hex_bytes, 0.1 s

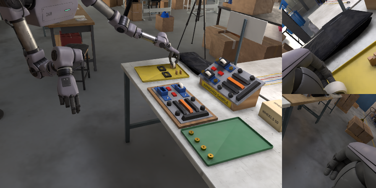R -264 559 831, 0 100 0, 36 0 -93, 29, tips 15 25 124, 22 69 125, 5 69 125, -11 40 66, -27 38 60. L 268 719 1725, 0 100 0, -96 0 -27, 16, tips 15 -30 124, 22 -62 125, 5 -61 125, -11 -40 62, -27 -38 56. Base. Camera 773, 1 50 86, 100 -2 0

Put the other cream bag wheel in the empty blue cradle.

800800800800800800B218008008008008008008008008008008008008008008007F77FD793800800800FB38008008008008008008008008008008007ED800800800800800800
